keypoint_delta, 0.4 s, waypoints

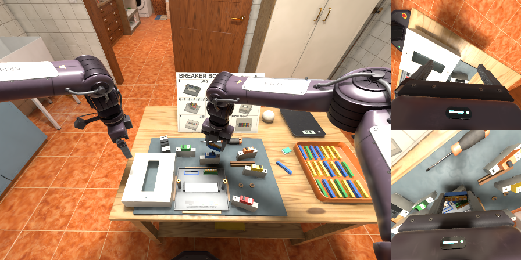R 82 542 405, 0 100 1, 89 0 -45, 55. L -257 479 370, 0 100 0, -41 0 91, 110. Base. Camera 652, 0 74 67, 100 0 0

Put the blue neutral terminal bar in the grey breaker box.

R451490462503500481497500517 L500500500
